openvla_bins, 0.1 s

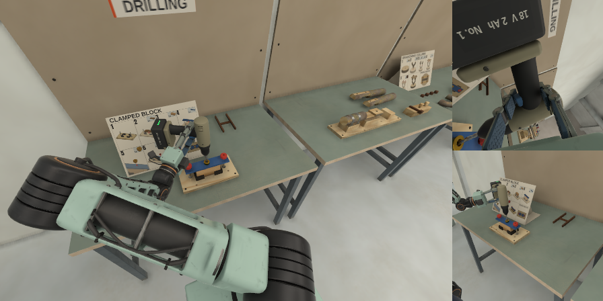R -141 -79 778, 34 -78 53, 1 -55 -83, 54. Base. Head -21 46. Camera 777, 0 -70 -72

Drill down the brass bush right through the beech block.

128 128 128 128 128 128 46 128 128 128 128 128
